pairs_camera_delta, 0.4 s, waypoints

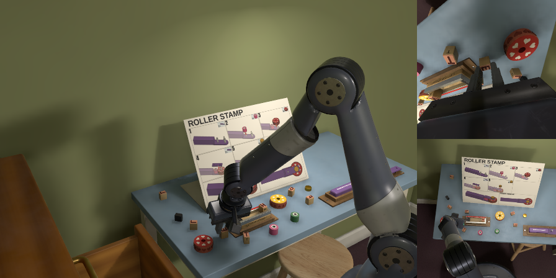R 43 253 1148, -14 68 72, -93 17 -33, 21. Base. Camera 743, 0 -91 -42

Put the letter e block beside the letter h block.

position x=+22 y=-53 z=-8 rotation rx=-2.4 ry=-20.8 rz=-12.2 grip=-21 | base forward=+0 left=+0 turn_left=+0.0
